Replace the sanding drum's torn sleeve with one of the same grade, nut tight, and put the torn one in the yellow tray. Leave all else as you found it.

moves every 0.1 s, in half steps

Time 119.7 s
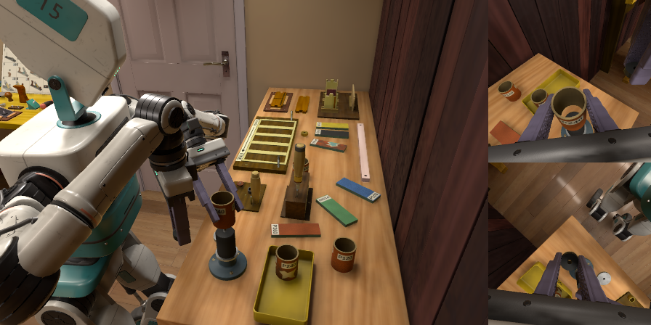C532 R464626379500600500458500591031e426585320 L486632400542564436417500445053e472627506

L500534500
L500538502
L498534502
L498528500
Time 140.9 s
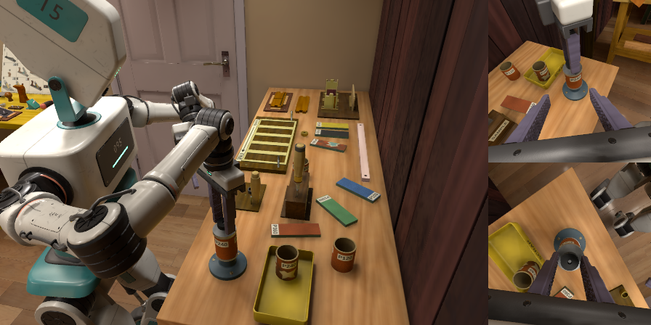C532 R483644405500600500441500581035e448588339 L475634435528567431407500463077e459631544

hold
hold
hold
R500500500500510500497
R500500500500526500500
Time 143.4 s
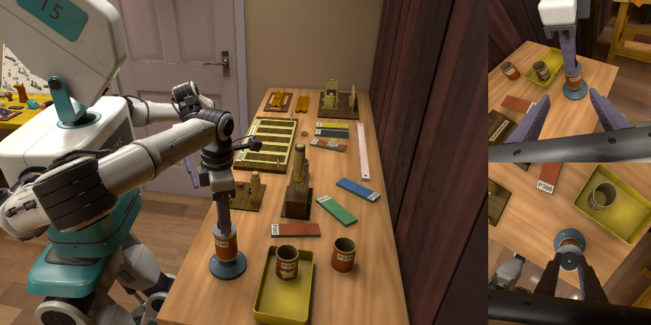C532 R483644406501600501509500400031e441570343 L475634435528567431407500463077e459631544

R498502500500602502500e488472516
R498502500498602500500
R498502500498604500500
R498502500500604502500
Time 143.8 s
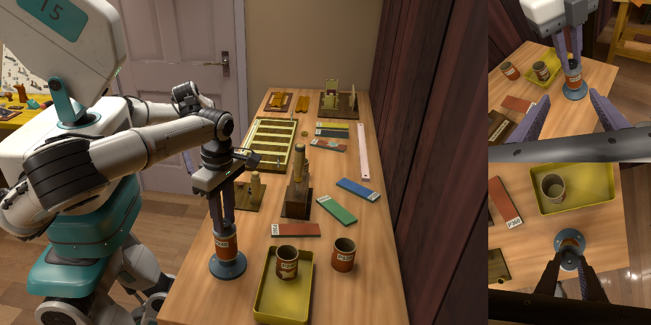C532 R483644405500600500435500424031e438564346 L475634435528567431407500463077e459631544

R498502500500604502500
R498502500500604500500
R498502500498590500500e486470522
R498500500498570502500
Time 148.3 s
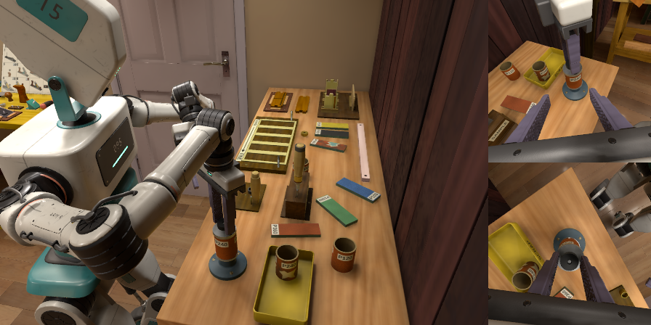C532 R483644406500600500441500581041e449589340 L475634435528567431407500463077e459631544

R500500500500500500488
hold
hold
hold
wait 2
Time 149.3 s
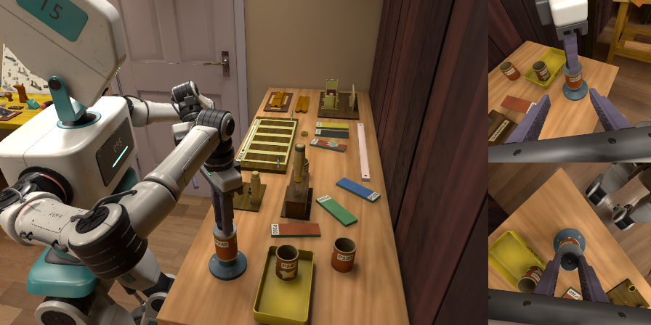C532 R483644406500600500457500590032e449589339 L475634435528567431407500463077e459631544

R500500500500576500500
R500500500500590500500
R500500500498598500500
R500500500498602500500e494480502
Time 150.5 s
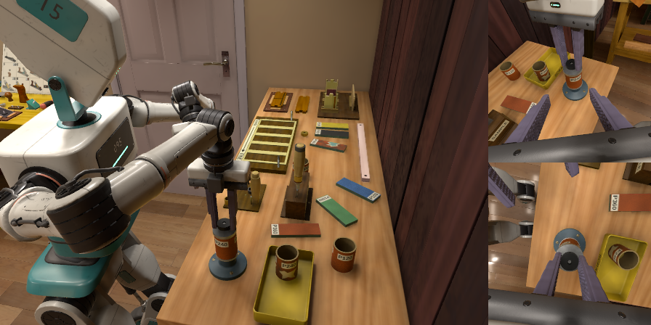C532 R483644406500600500596500472032e444578341 L475633435528567431407500463077e459631544

R498500498498604500500
R498500498498604500500
R498500498500604500500e490476508
R498500498500602500500
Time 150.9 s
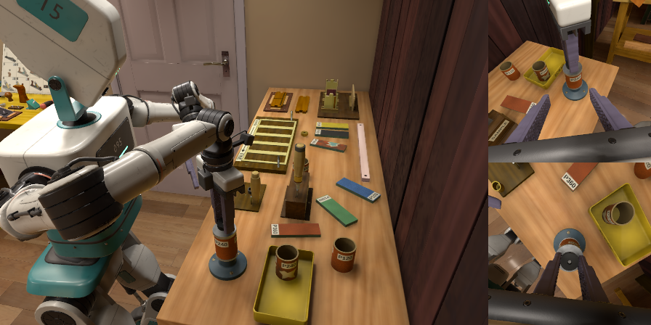C532 R483644406500600500555500417032e443573342 L475634435528567431407500463077e459631544

R498500498500602502500
R498500498500604502500e490474512
R498500500500604500500
R498500500500602500500
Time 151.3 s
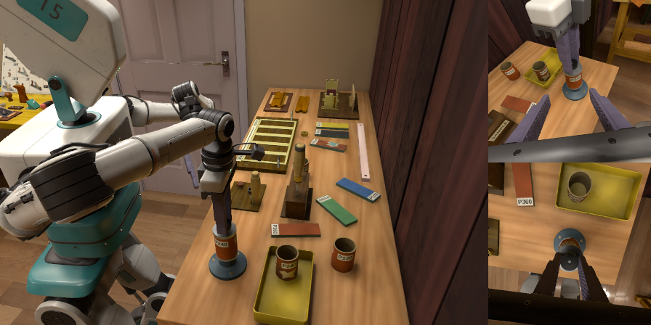C532 R483644406500600500470500405032e440568344 L475634435528567431407500463077e459631544

R498500500500602500500
R498500500500604500500
R498500500500604500500e486470518
R498500500500604500500
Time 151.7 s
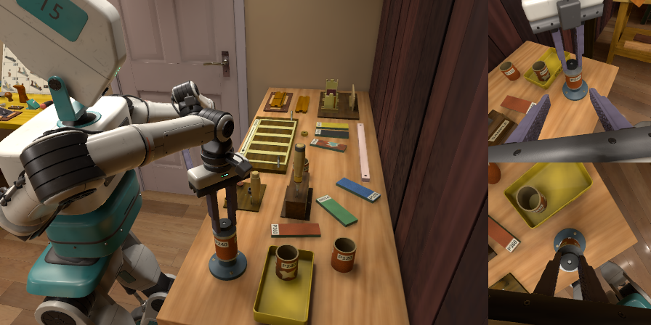C532 R483644405500600500411500455032e438562347 L475634435528567431407500463077e459631544

R498500500500600500500
R498500500500580500500
R498500500500558500500
R498500500500532500500
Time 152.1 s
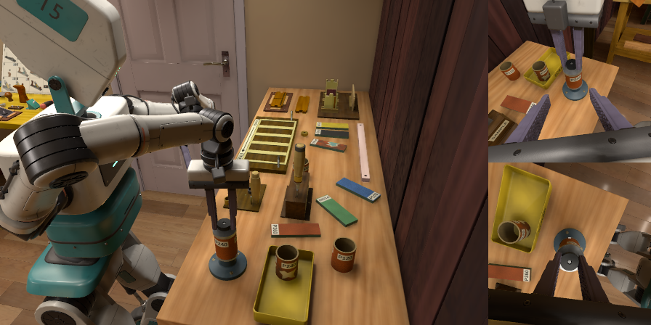C532 R483644405500600500400500508032e435558350 L475634435528567431407500463077e459631544

hold
hold
R500500500500496500510
R500500500500490500500
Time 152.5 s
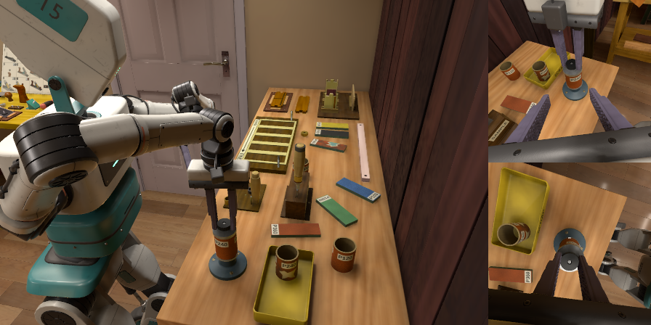C532 R483644405500600500400500508032e435557350 L475634435528567431407500463077e459631544

R500500500500478500500
R498500500500464500500
R500500500500444500500
R500500500500424500500e508516490
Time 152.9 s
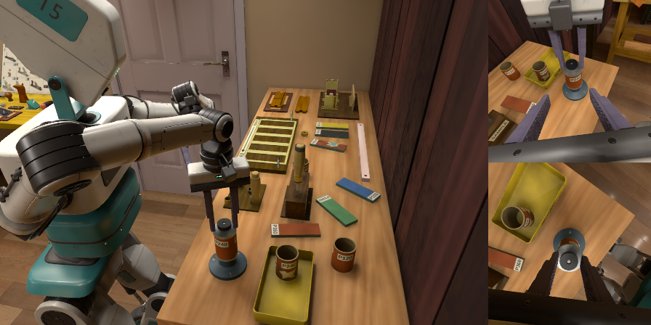C532 R483645405500600500404500474042e436560348 L475634435528567431407500463077e459631544

R502500500500410500500
R500500500500402500500
R500500500500398500500
R500500500500398500500
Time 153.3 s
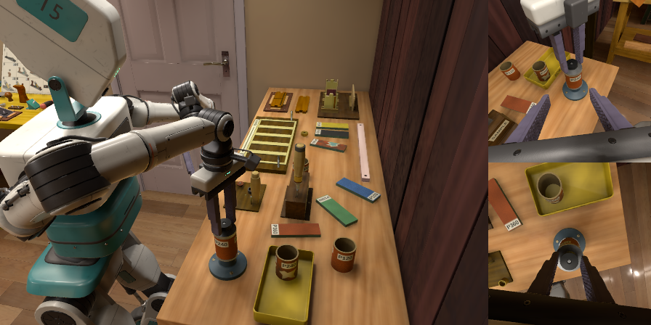C532 R483644406500600500448500415042e439565345 L475634435528567431407500463077e459631544

R500500500500398500500
R500500500500398500500e510520492
R500500500500398500500
R500500500500396500500
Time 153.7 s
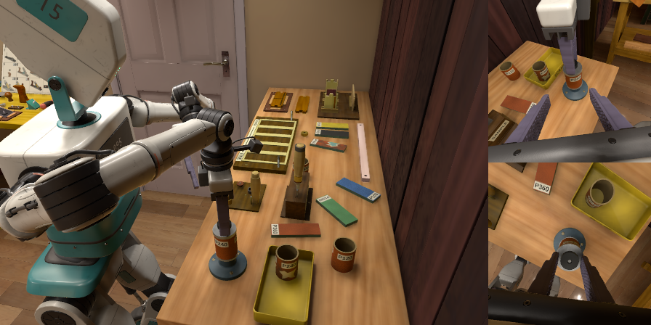C532 R483644405500600500524500403042e442570343 L475633435528567431407500463077e459631544

R500502500500396500500
R500502500500398500500e508518494
R500500500500398500500
R500500500500398500500
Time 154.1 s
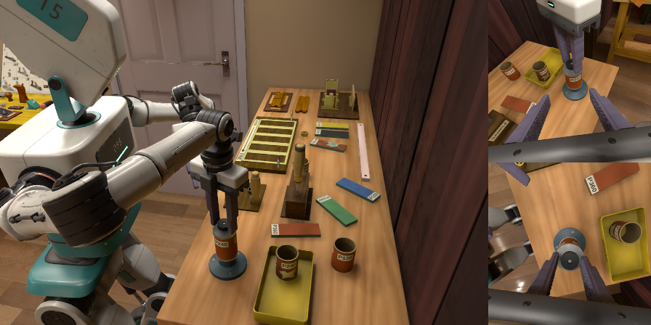C532 R483644405500600500586500449042e444575341 L475633435528567431407500463077e459631544

R500500500500398500500
R500500500500396502500e506516498
R500500500500396502500
R500500500500398500500
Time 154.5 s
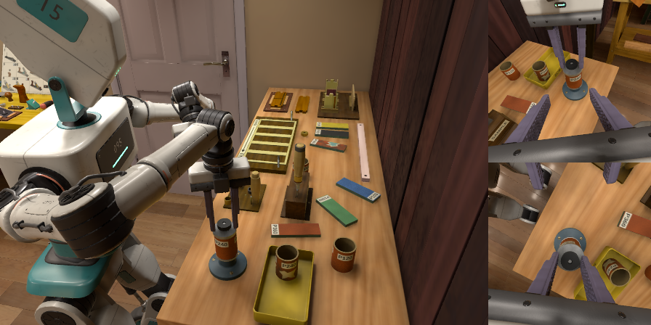C532 R483644405500600500599500516042e445580340 L475634435528567431407500463077e459631544

R500500500500398500500
R500500500500398500500e506514498
R500500502500398500500
R500500500500396500500
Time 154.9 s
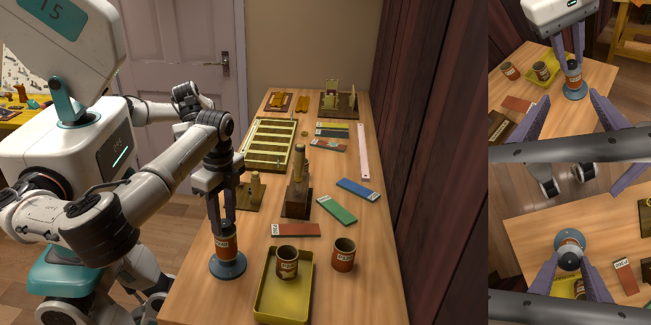C532 R483644406500600500550500586042e447584340 L475633435528567431407500463077e459631544

R500500500500396500500
R500500500500398500500e504512500
R500500500500398500500
R500500500500400500500
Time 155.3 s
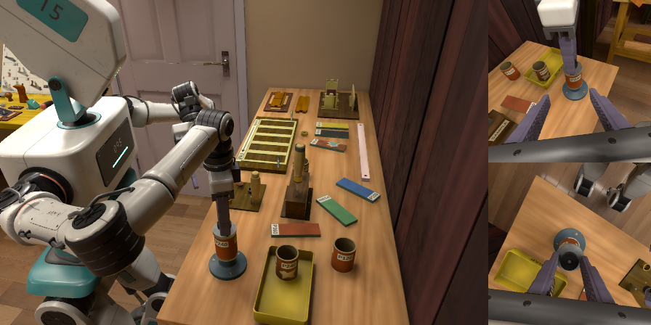C532 R483644406500600500474500597042e448587339 L475634435528567431407500463077e459631544

R500502500500418500500
R500500500500442500500e502502502
R500500500498470500500
hold
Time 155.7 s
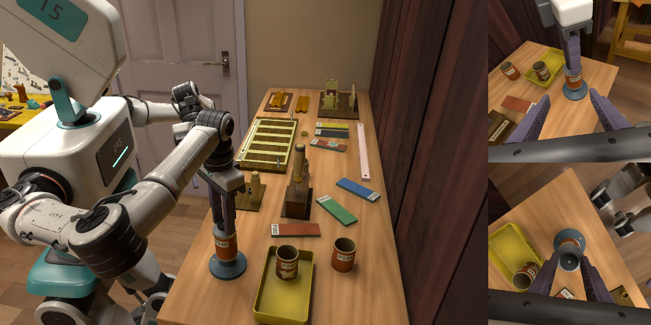C532 R483645406500600500441500581042e449589340 L475633435528567431407500463077e459631544

R500500500500500500500
hold
R500500500500500500487
hold
hold
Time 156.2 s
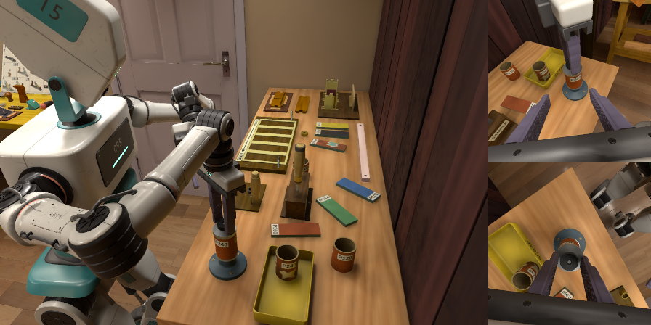C532 R483645406500600500441500581042e449589340 L475634435528567431407500463077e459631544

hold
R500500500500502500500
R500500500500516500500
R500500500500536500496
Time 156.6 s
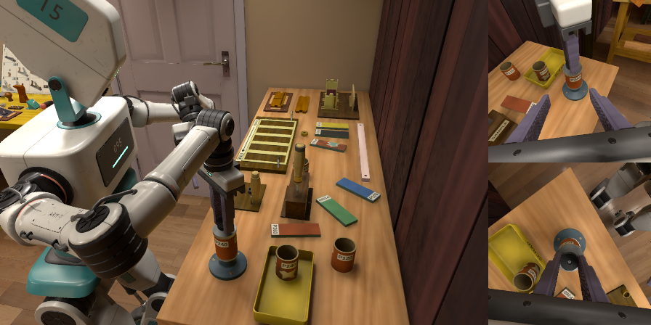C532 R483645405500600500445500584033e449589340 L475634435528567431407500463077e459631544

R500500500500558500500
R500500500500574500500
R500500500500588500500e494484498
R500500500500600500500
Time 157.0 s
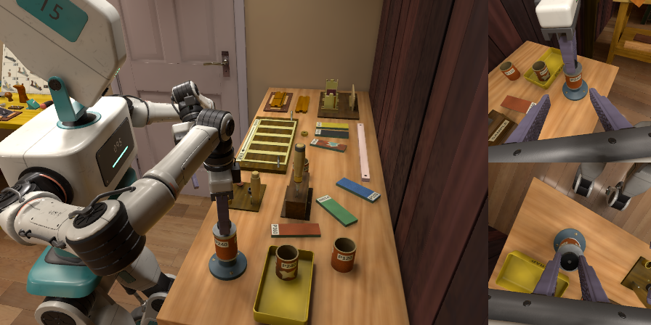C532 R483645406500600500497500600033e448587340 L475633435528567431407500463077e459631544

R500500500500604500500
R500500500500602500500
R500500498500602500500e492480502
R500500498500604500500
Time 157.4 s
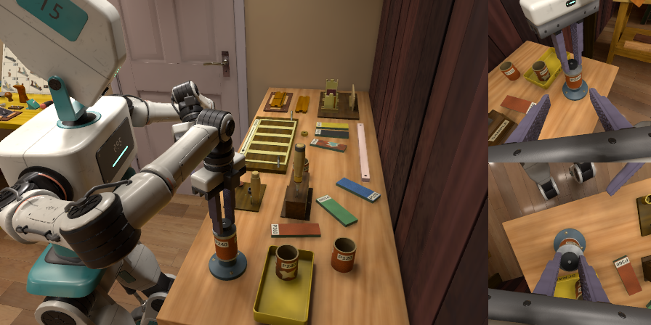C532 R483645406500600500569500572033e447583340 L475634435528567431407500463077e459631544

R500500498498604500500
R500500498500604500500
R500500498500604500500e490478502
R500500498498604500500
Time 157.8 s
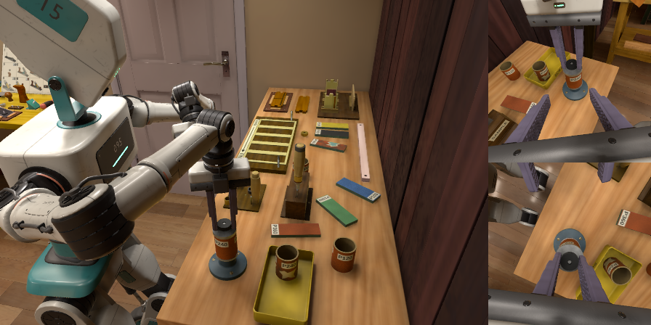C532 R483645406500600501600500501033e445579340 L475634435528567431407500463077e459631544

R500500498498602500500
R498500498498602500500
R498500498498604500500e490476506
R498500498498604500500
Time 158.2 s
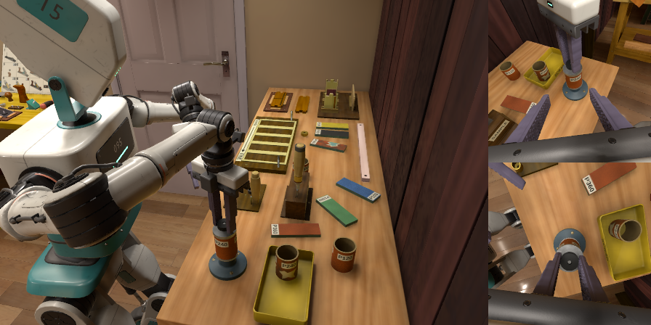C532 R483645406500600501571500429033e443575341 L475634435528567431407500463077e459631544

R498500498498602500500
R498500498500602500500e490476510
R498500498500604500500
R498500498500604500500
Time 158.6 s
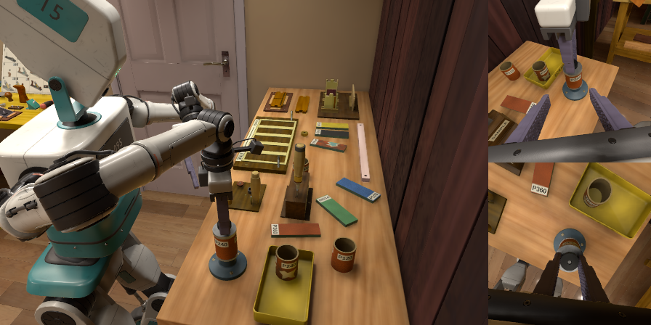C532 R483645406500600500499500400033e441570343 L475634435528567431407500463077e459631544

R498500500500602502500
R498500500500602502500e490472516
R498500500500604500500
R498500500498604500500
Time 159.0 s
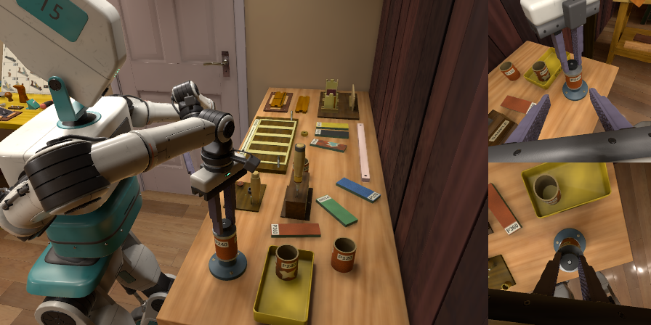C532 R483645405500600500428500430033e439564346 L475633435528567431407500463077e459631544

R498500500498604500500
R498500500500600500500
R498500500500580500500e488476518
R498500500500558500500
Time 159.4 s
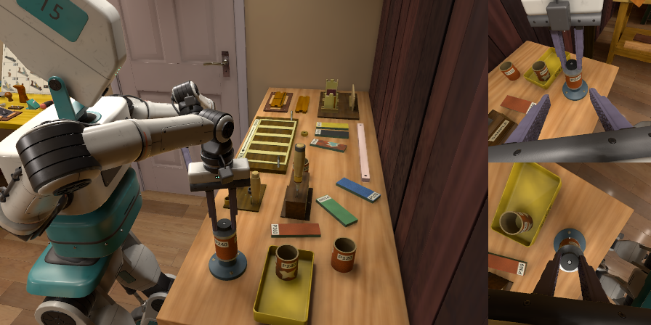C532 R483645405500600500400500495033e436559349 L475634435528567431407500463077e459631544

R498500500500532500500
hold
hold
R500500500500496500510
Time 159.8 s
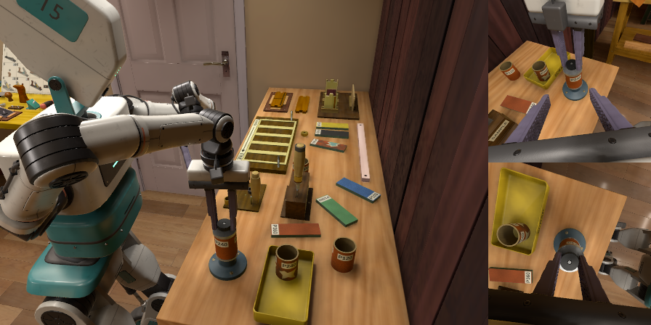C532 R483645405500600500400500510033e435558350 L475634435528567431407500463077e459631544

R500500500500490500509
R500500500500478500500
R498500500500464500500
R500500500500444500500
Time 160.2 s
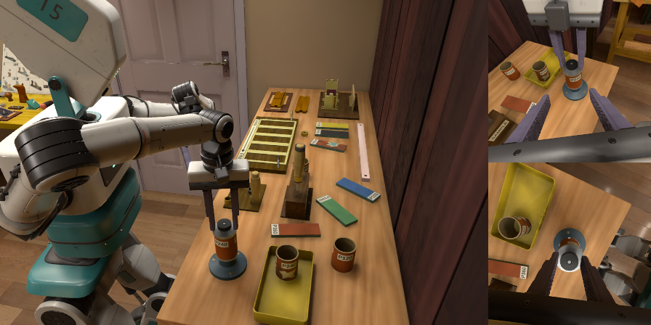C532 R483645405500600500400500498043e436559349 L475634435528567431407500463077e459631544

R500500500500426500500
R502500500500410500500
R500502500500400500500
R500500500500398500500e512522490
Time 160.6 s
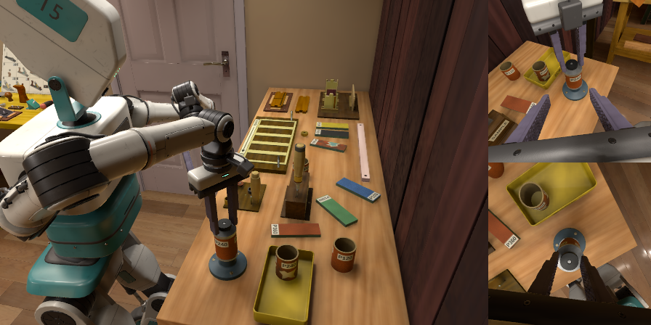C532 R483645405500600500425500433042e439565345 L475634435528567431407500463077e459631544

R500500500500398500500
R500500500500398500500
R500500500500398500500
R500500500500398500500e508520492
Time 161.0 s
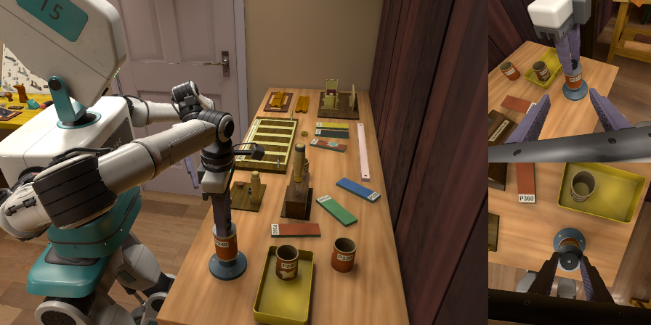C532 R483645405500600500494500400042e441570343 L475634435528567431407500463077e459631544

R500500500500398500500
R500500500500396500500
R500500500500396500500
R500500500500398500500e508516496
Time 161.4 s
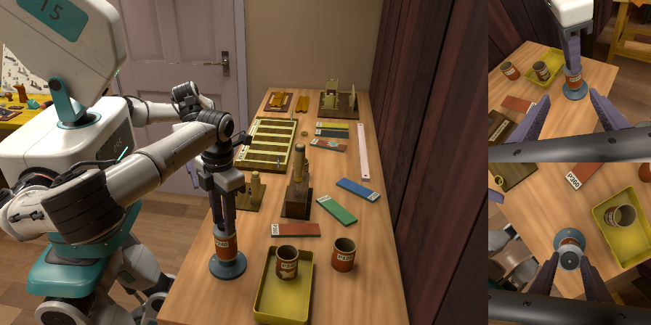C532 R483645405500600500567500426042e443575341 L475634435528567431407500463077e459631544

R500500500500398500500
R500502500500398500500
R500502500500398500500
R500500500500396500500e506516498
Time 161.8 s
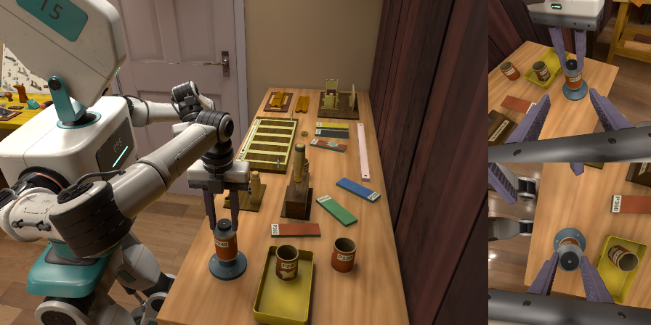C532 R483645405500600500600500495042e445580340 L475634435528567431407500463077e459631544

R500500500500396502500
R500500500500398500500
R500500500500398500500e506514498
R500500500500398500500
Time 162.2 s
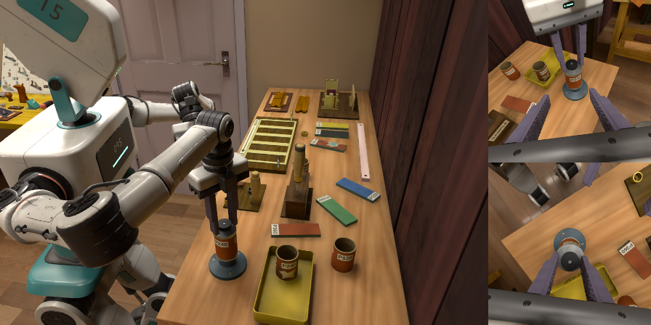C532 R483645405500600500573500568042e446583340 L475633435528567431407500463077e459631544

R500500500500396500500
R500500500500396500500
R500500500500398500500e504510502
R500500500498398500500
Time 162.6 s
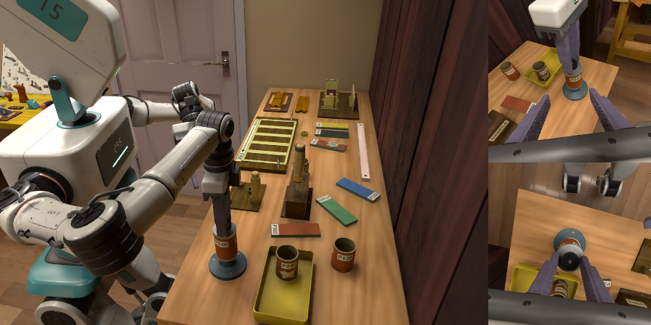C532 R483645405500600500503500600042e448587339 L475634435528567431407500463077e459631544

R500500502500400500500
R500500500500418500500
R500500498500442500500
R500500500500470500500
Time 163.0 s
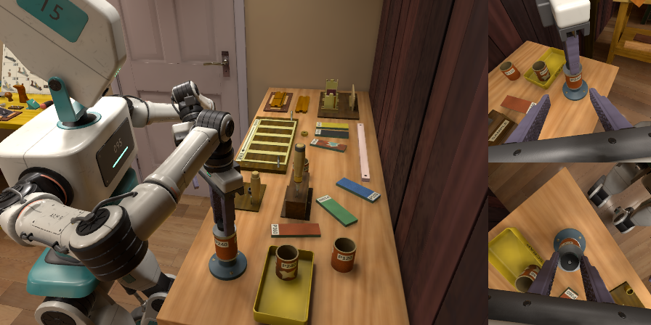C532 R483645405500600500444500583042e449590339 L475634435528567431407500463077e459631544

hold
hold
R500500500500500500488
hold
hold
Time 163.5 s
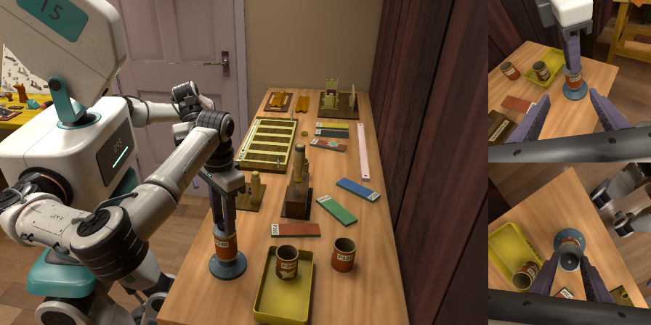C532 R483645405500600500441500581038e449590339 L475634435528567431407500463077e459631544

hold
hold
hold
R500500500500504500496
R500500500500518500500
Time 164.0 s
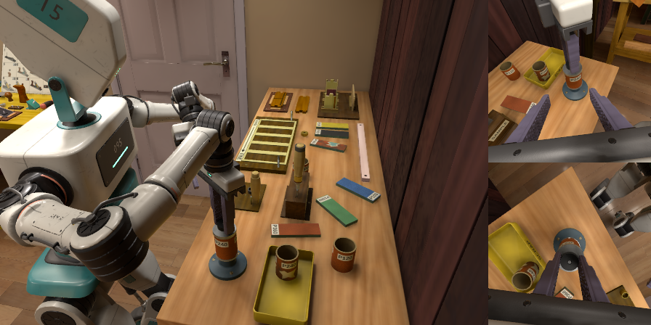C532 R483645406500600500442500581033e449590339 L475634435528567431407500463077e459631544

R500500500500534500500e498488502
R500500500500556500500
R500500500500574500500
R500500500500588500500
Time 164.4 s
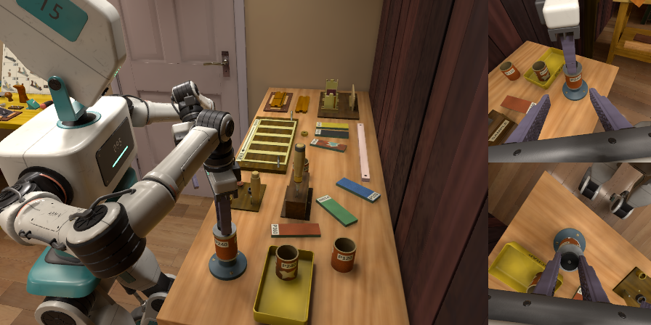C532 R483645406500600500479500598033e448588339 L475634435528567431407500463077e459631544

R500500500500600500500e494482502
R500500500500604500500
R500500500500602500500
R500500498500602500500
